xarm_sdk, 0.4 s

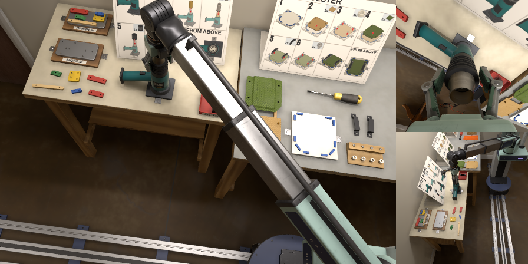R 703 -609 960, 2 -2 -100, -82 -57 -1, 70. Base. Camera 566 11 1860, -2 -40 -92, -99 -12 7
arm.set_servo_cartesian([703.3, -609.0, 959.9, -179.6, -1.4, -55.0])
arm.set_gripper_position(618)
base.move(0.0, 0.0, 0.0)

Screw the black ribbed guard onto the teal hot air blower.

arm.set_servo_cartesian([703.3, -609.0, 959.9, -179.5, -1.1, -86.8])
arm.set_gripper_position(197)
base.move(-0.1, 0.0, 0.0)
